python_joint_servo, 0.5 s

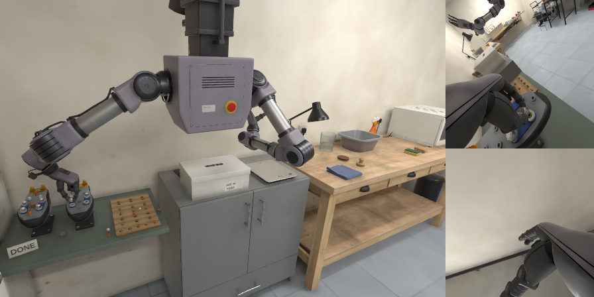R joints -46 18 139 42 64 -153, 237 -423 567, 2 -73 68, 82 40 41, 96, tips 15 -12 123, 26 105 124, 5 106 125, -16 106 122, -40 102 103. L joints -12 60 85 97 -88 -113, 278 524 207, 1 0 -100, 23 97 0, 3, tips 16 -34 124, 22 -60 125, 5 -45 62, -12 -43 56, -28 -40 51. Torso joints 658. Base. Camera -886 402 813, 83 -44 -34, -46 -89 3
right.servo_j([-0.811, 0.308, 2.434, 0.732, 1.119, -2.662])
right.gripper.move(0.096)
right.move_thumb(0.015, -0.012, 0.123)
right.move_index(0.026, 0.105, 0.124)
right.move_middle(0.005, 0.106, 0.125)
right.move_ring(-0.016, 0.106, 0.122)
right.move_little(-0.040, 0.102, 0.103)
left.servo_j([-0.207, 1.054, 1.479, 1.689, -1.541, -1.974])
left.gripper.move(0.003)
left.move_thumb(0.016, -0.034, 0.124)
left.move_index(0.022, -0.060, 0.125)
left.move_middle(0.005, -0.045, 0.062)
left.move_ring(-0.012, -0.043, 0.056)
left.move_little(-0.028, -0.040, 0.051)
torso.move(0.658)
base.move(0.000, 0.000, 0.000)

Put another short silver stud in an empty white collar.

left.servo_j([-0.219, 1.054, 1.462, 1.709, -1.513, -2.019])
left.gripper.move(0.001)
left.move_thumb(0.018, -0.045, 0.121)
left.move_index(0.021, -0.050, 0.122)
